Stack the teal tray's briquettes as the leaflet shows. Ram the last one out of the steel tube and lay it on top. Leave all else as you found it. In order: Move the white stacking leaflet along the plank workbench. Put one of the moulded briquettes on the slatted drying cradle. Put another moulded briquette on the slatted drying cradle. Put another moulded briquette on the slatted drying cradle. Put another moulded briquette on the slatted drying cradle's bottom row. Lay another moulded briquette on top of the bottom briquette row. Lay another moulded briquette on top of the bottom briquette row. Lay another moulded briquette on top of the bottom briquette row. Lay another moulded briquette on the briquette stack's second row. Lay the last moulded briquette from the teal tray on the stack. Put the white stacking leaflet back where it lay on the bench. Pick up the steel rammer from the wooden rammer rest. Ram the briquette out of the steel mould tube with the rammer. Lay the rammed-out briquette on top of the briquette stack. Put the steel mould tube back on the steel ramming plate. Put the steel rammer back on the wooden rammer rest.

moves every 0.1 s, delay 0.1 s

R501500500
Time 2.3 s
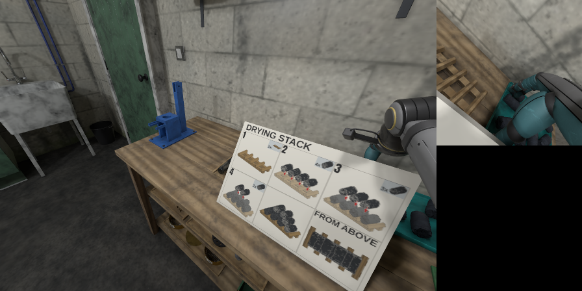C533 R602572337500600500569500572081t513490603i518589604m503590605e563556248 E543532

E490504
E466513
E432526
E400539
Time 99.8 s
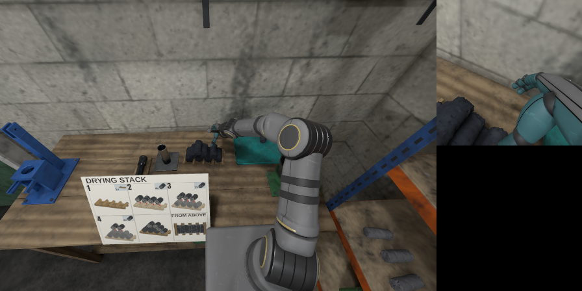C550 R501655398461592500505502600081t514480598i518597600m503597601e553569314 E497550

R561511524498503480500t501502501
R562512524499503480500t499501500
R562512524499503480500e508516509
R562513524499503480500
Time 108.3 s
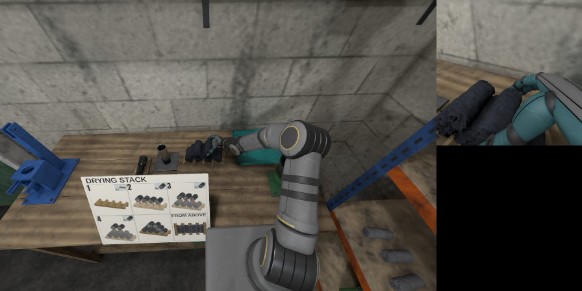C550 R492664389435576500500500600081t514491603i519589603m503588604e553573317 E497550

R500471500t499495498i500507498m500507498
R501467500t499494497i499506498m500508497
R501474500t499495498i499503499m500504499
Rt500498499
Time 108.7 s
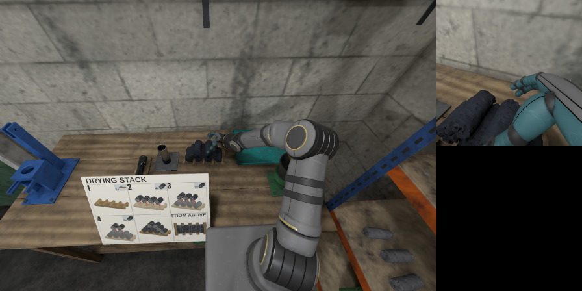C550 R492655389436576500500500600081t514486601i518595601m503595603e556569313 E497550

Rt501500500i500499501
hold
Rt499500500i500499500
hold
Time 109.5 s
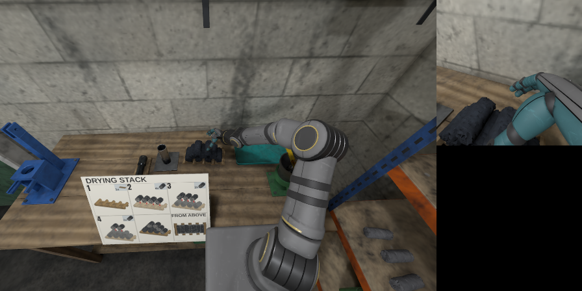C550 R491651388437578498499502600081t513492603i518585605m503586605e560568311 E497550

R470464469486495487500t500504501i500491500m500489500
R462465460485494486500t500502500i500487500m500488500
R457468454484493485500t500502500i500493500m500490500
R454470451484493484500t500507500i500494500m500495500
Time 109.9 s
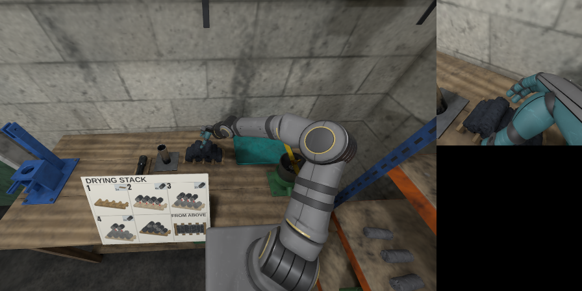C550 R482640378449584483496517598063t513498605i518573605m503573605e558564308 E497550

R454471451483492483500t500512500i500497500m500497500e470494503
R454472451482493483500t500507501i500494500e466499507
R455473451482493483500t500501500i500498500
R455473451482493483500t500502500
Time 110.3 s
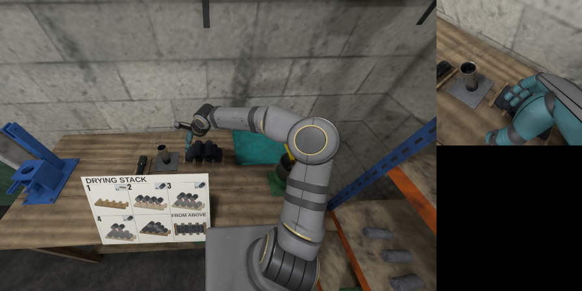C550 R467631362466587463493536593050t513507605i518568605m503569605e547563310 E497550

R454473450482493484500t500501499
R454473450483493485500t500503500i500501500
R456476451484493485500t500502500i500499500m500499500
R459479452485494486500t500502500i500501500m500500499
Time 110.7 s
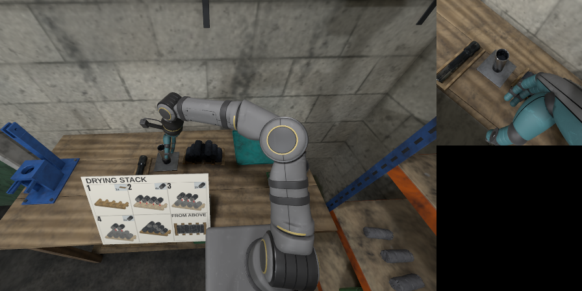C550 R453623346485582445494555583048t513508605i518568605m503569605e531566312 E497550

R466486457487495487500m500500499
R476493465489496490500m500501500
R487499477492497493500
R495500488
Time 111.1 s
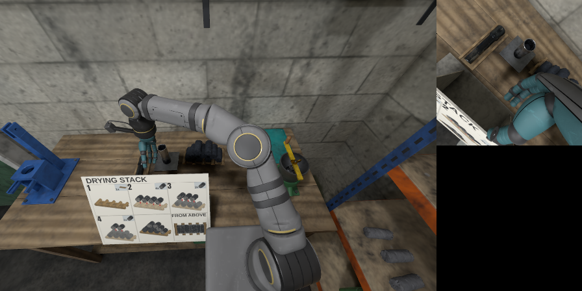C550 R442618332499574433498567574047t513510605i518569605m503569605e517571311 E497550

hold
hold
R501500500m500499500
hold
hold
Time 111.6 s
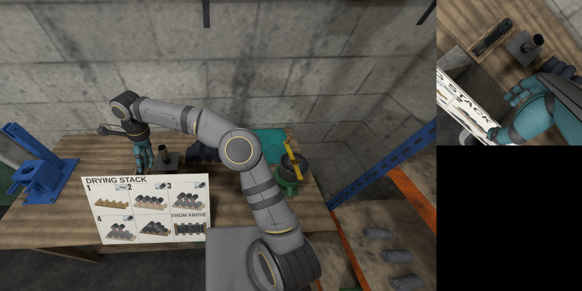C550 R441619330501572431499569572047t513510605i518569605m503568605e516571311 E497550

hold
R502499500
hold
hold
R502499501
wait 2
R502507492t500506500i500494500m500494500e506499502
R503515485t500511500i500489500m500489500e509497502
R503520480t500507500i500495500m500498500e510496502
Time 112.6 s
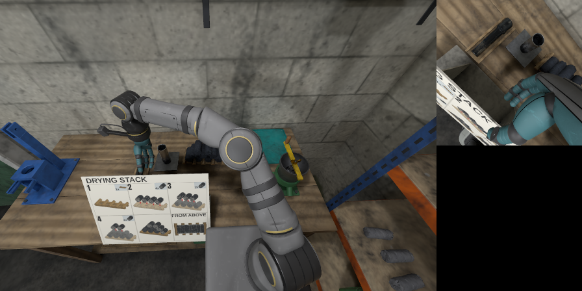C550 R442620329501573431499569572042t513512605i518566605m503566605e517571312 E497550

R502519480t499500500m500499500e508496501
R501514486t500503500i500497500m500497500
Rt500507498i500495499m500496499
Rt501519495i499488497m500493498
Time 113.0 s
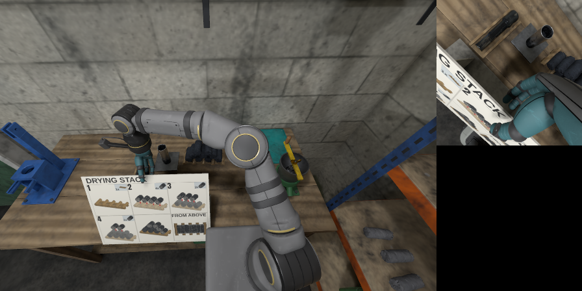C550 R442626323501573431499569573031t513517605i518561605m503561605e519570312 E497550

Rt500502500i500498500m500498500
Rt500505499i500497500m500497500
Rt499493502i500504502m500501501
Rt500500501i500498501m500496500
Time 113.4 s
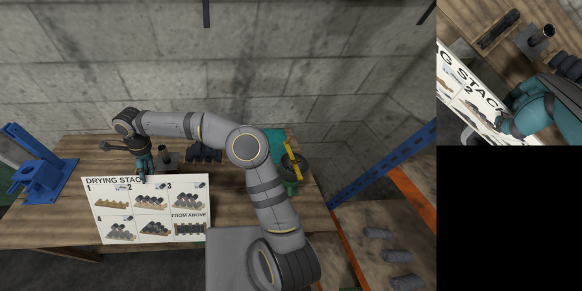C550 R442626323501573431499569573018t513526603i518555605m503557605e519570312 E497550

hold
Rt500503501i500495500m500496500
Rt500503501i500495500m500496501
R501499500t500504500i500495500m500496500
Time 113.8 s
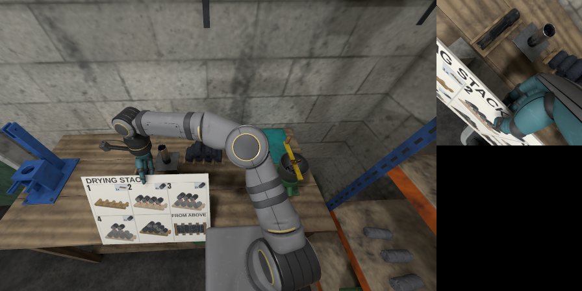C550 R442626323501572431499569572014t513526605i518552605m503553605e519570312 E497550

Rt500505500i500495500m500495500
Rt500505500i500494500m500494500
Rt500505500i500494500
Rt500505500i500494500m500495500
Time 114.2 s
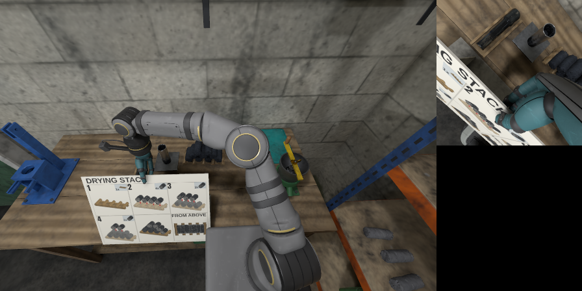C550 R442626323501573431499569573003t513531605i518546606m503547606e519570312 E497550

Ri500499500m500495500
Rt501511496i499491496m500496498
Rt502522490i499485493m501494496
Rt504530484i498482490m501492494
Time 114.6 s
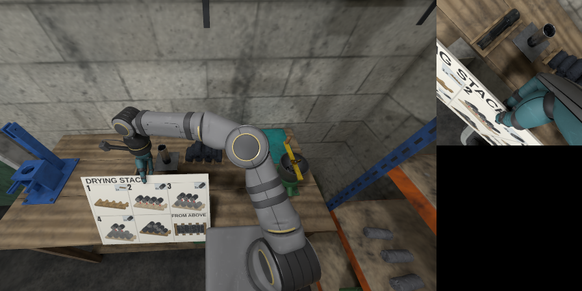C550 R442626323501573431499569573000t513532605i516542605m503544605e519570312 E497550

Rt504530484
Rt505529484m500494496
Rt504528485i499482490
Rm500493496
hold
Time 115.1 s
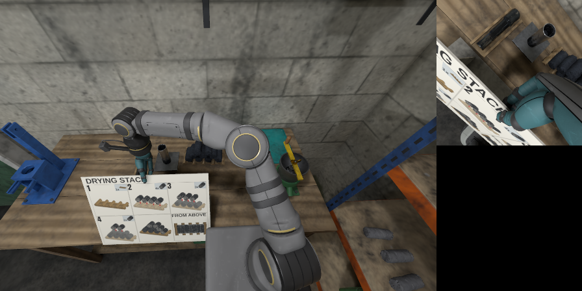C550 R442626323501573431499569573000t513534604i517544605m505544604e519570312 E497550

R502499500500500500500
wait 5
R501496500
R501491500
R504485501
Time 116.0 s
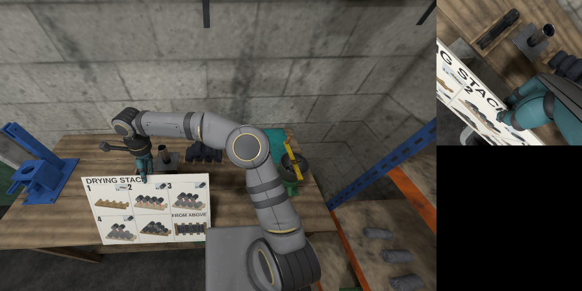C550 R442625323501573432499568573000t513534604i517544605m505545604e520569312 E497550

R508481501
R517482502
R528487502
R538493502499499500500
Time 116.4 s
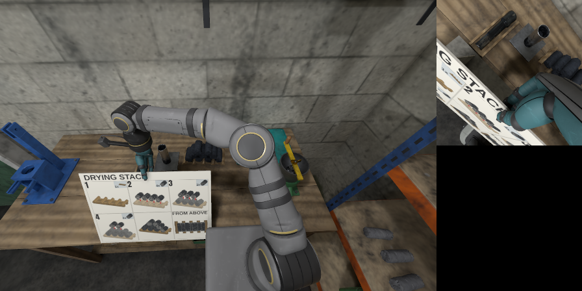C550 R446620323501573432499568573000t513534604i517544605m505545604e523566310 E497550

R543496502e537484494
R545497503e538485492
R546498504e537486490
R545498508e534487489
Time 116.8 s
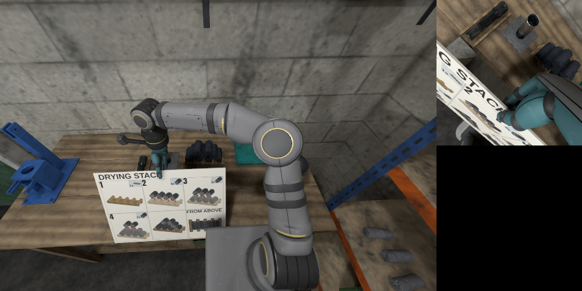C550 R460619324501573432498568573000t513534604i517544605m505545604e535561307 E497550

R543499513e530491491
R538499521
R532500528499499499500
R524500533
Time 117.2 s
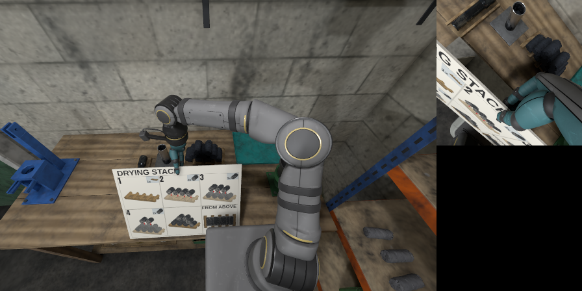C550 R472619329501573431498569573000t513534604i517544605m505545604e544558305 E497550

R516501533
R510501530500499500500
R507501524
R504500517
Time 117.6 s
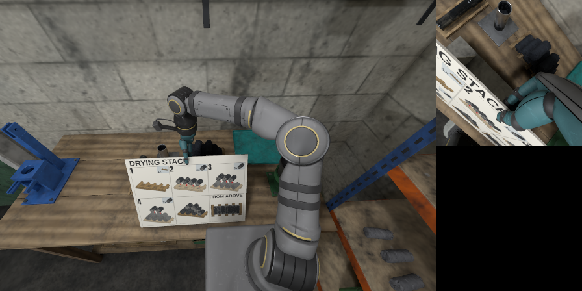C550 R477620339502573431498569573000t513534604i517544605m505545604e544561308 E497550

hold
hold
hold
Rt505527485m499493497
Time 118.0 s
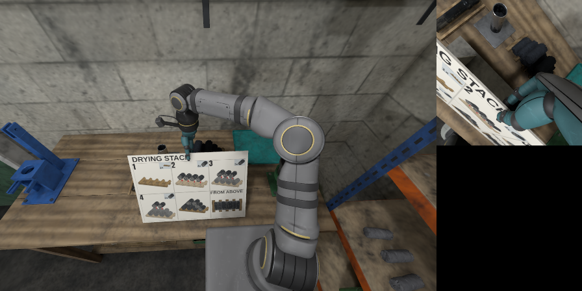C550 R477620341503573432498568573000t513534604i517544605m505545604e544562309 E497550

hold
hold
hold
hold
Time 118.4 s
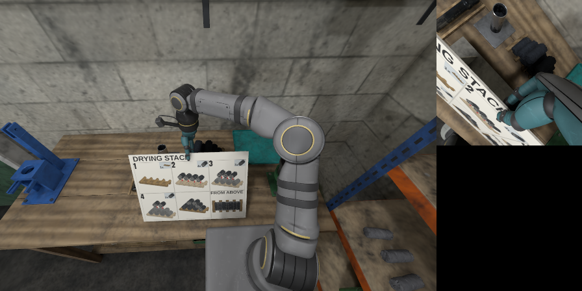C550 R477620341503573432498568573000t513534604i517544606m503545605e544562309 E497550

hold
hold
R501500504499500500500
R502502508
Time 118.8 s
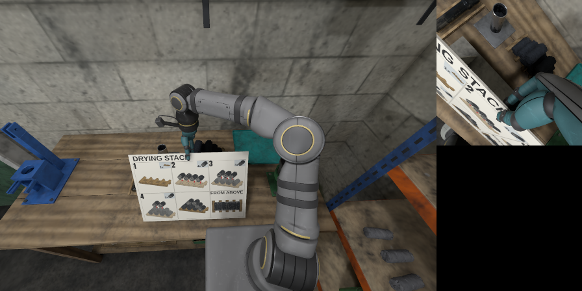C550 R477620341503573432498568573000t513534604i517544605m503545605e544562309 E497550

R503505513
R503506515499500501500
R503508516
R503509515t504527485i498480489m501494497
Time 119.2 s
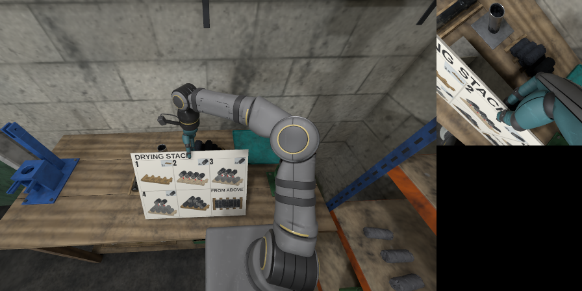C550 R478622345502572431497569572000t513534604i517544606m503545605e543564312 E497550

R503510511499499500500
R502509507e501508507
Re501506505
hold
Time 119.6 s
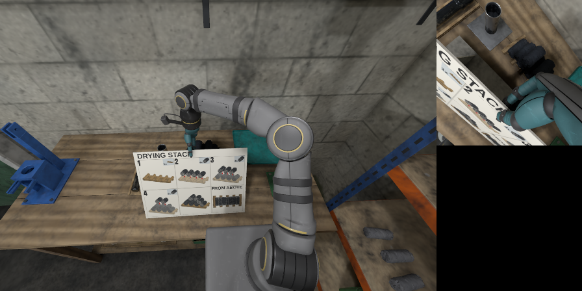C550 R478625348503572431497569572000t514534604i518544605m504545604e543567314 E497550

hold
hold
R501500500t502521490i498485493m500495498
Rt501507497i499495498m500498499
R501501500t500499500i500501500m500501500
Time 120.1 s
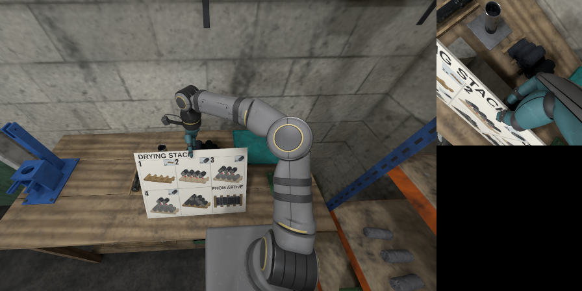C550 R478626348503572431497569572000t513534604i517544605m504545605e543567314 E497550

Rt500499500i501501500
Rt500499500i501502500m500502500
Rt500498500i501502500m500503500
Rt500495500i500507500m500507500
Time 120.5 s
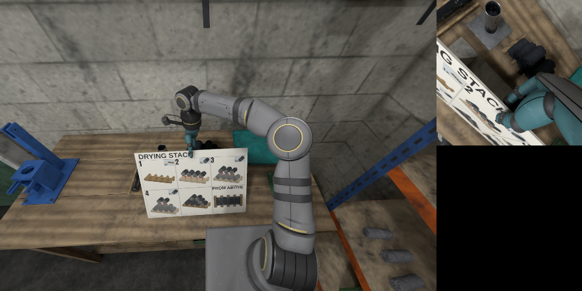C550 R478626348503572430497570572004t513531604i519547606m504547605e543568314 E497550

Rt500489500i500513499m500512500
Rt500485500i499517499m500516500
Rt500483500i499517500m500517501
Rm500511501
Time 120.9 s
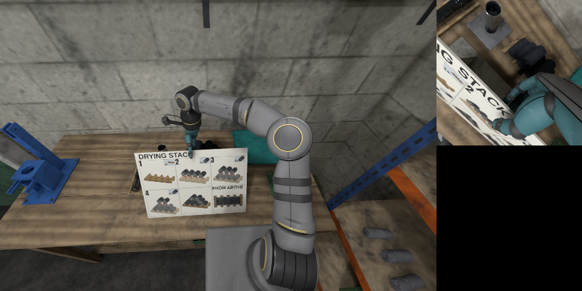C550 R478626348503572430497570572033t513518604i518563605m504563605e543568314 E497550

hold
hold
hold
Rm499500500
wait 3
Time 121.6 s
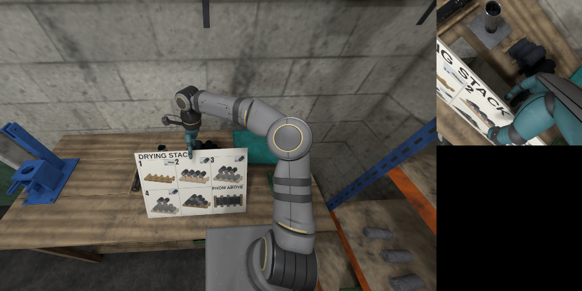C550 R478626348503572430497570572046t513510604i518569605m503568605e543568314 E497550

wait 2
R500498501
R500495504
R500490508
R501484514
R501479518
R501477520
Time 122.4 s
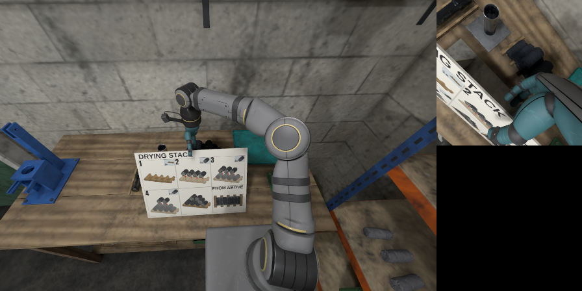C550 R478623351503572430497570572046t513510604i518569605m503568605e540568315 E497550

R502476519
R503480516
R503485511
hold
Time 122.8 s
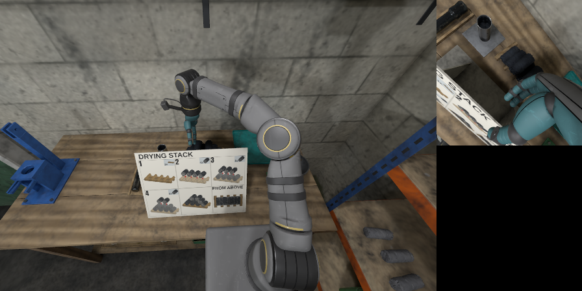C550 R479616357503572430497570572046t513510604i518569605m503568605e537570316 E497550

hold
R501498501
hold
hold
hold
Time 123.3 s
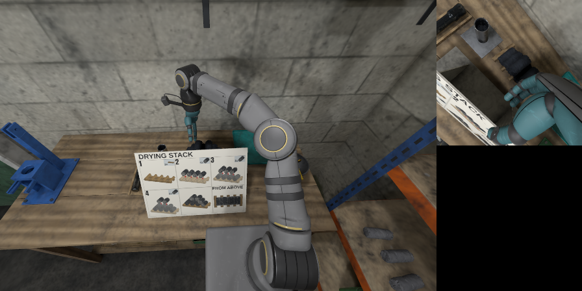C550 R479614358503572430497570572046t513510604i518569605m503568605e536570316 E497550

B500502500
B500508500
B500517500
B500526500
B500535500
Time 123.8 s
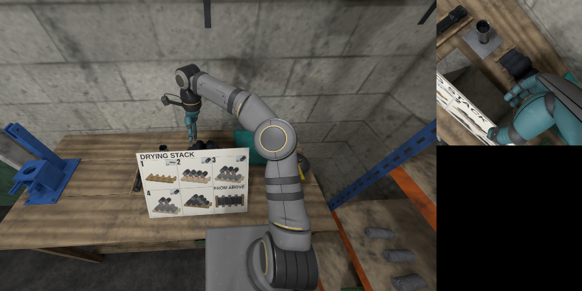C550 R479614358503572430497570572046t513510604i518569605m503568605e534570316 E497550

B500543499
B500550499
B500557499
B500563499
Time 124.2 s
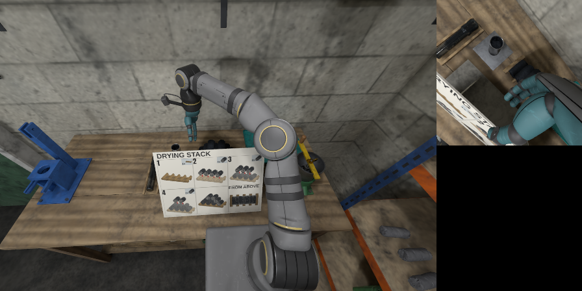C550 R479614358503572430497570572046t513510604i518569605m503568605e533570316 E497550

B499567499
B499571499
B500573499
B500575499
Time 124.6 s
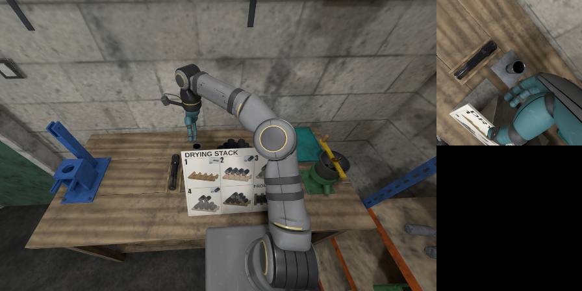C550 R479614358503572430497570572046t513510604i518569605m503568605e532570316 E497550

B500575499
B500574499
B500571499
B499567499
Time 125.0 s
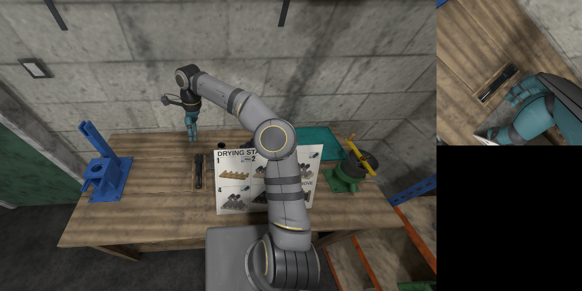C550 R479614358503572430497570572046t513510604i518569605m503568605e533570316 E497550

B499563499
B500557500
B500551500
B500543500
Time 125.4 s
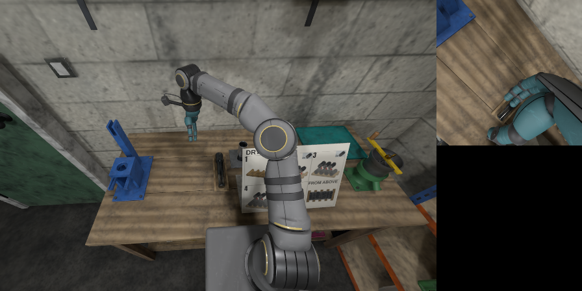C550 R479614358503572430497570572046t513510604i518569605m503568605e534570316 E497550

B500535499
B500527499
B500518500
B500509500
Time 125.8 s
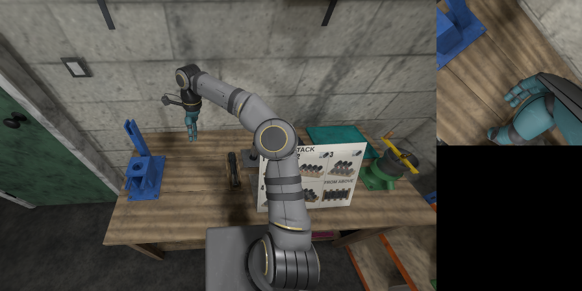C550 R479614358503572430497570572046t513510604i518569605m503568605e536570316 E497550

hold
hold
hold
hold
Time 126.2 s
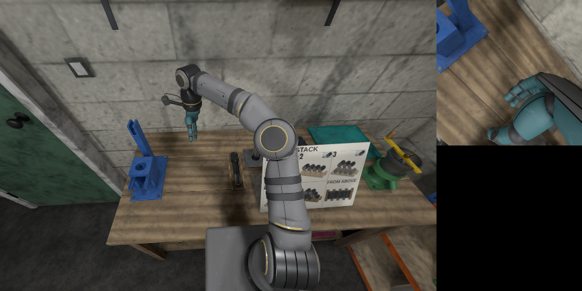C550 R479614358503572430497570572046t513510604i518569605m503568605e536570316 E497550

R504504500500501504500
R507509501501503509500
R512515502501505516500
R515520502502506520500
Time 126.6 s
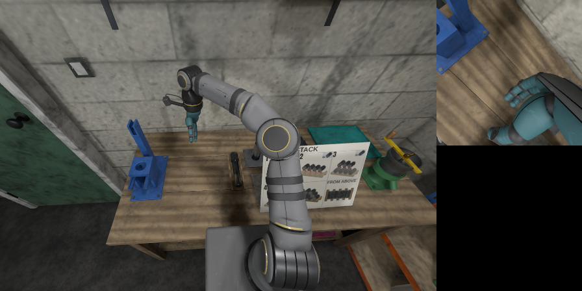C550 R480616358498572431494569572046t513510604i518569605m503568605e542569316 E497550

R516522503502507523500
R517524504502507524500
R516524505502508525500
R516524506502508526500e551516493
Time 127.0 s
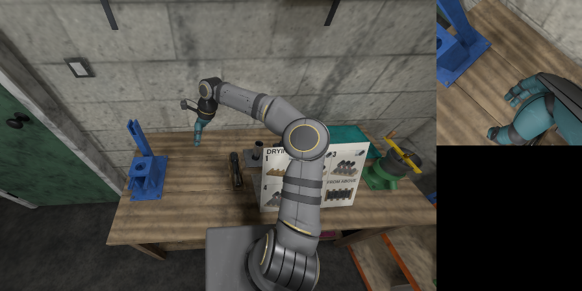C550 R484623359476570433483564574046t513510604i518569605m503568605e557569313 E497550

R515522507502508526500
R515521507503508525500
R513519508503511521500
R512518508503514517500
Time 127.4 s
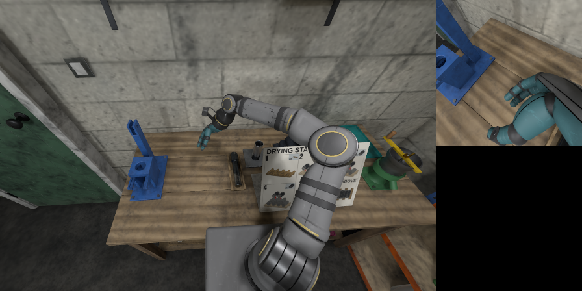C550 R487631361451562439472556578046t513510604i518569605m503568605e572576310 E497550

R510516507502519512500
R509514506502522508500
R509513506502525504500
R508512506502526503500
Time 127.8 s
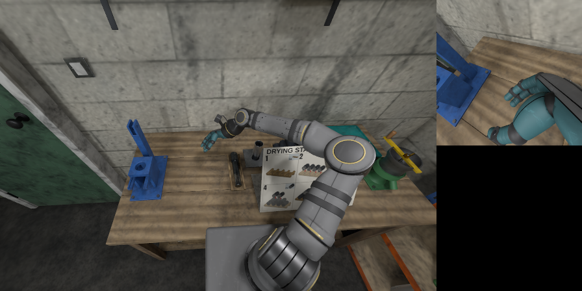C550 R490636364432556453482550585046t513510604i518569605m503568605e578576306 E497550

R507511507502526503500
R507511507502526503500
R506510507502526503500
R506510508501526502500
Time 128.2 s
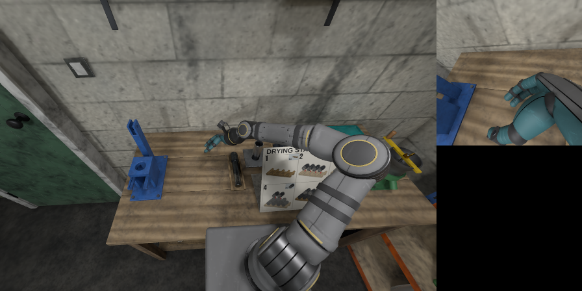C550 R492639367419554475506548587046t513510604i518569605m503568605e575568301 E497550

R505510509501526502500
R504510509501526502500
R505510509502526503500
R505510508502526503500
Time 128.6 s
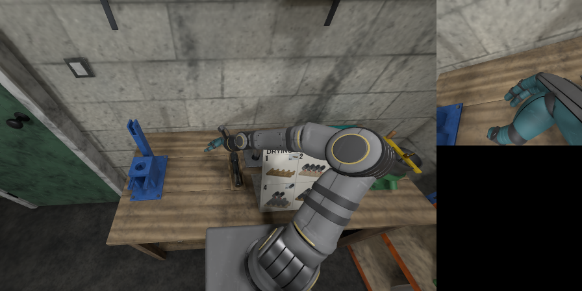C550 R493643371415552500529548583046t513510604i518569605m503568605e563559299 E497550

R506509508502526503500
R506509507502526502500
R506508506502526502500
R507508504502526502500
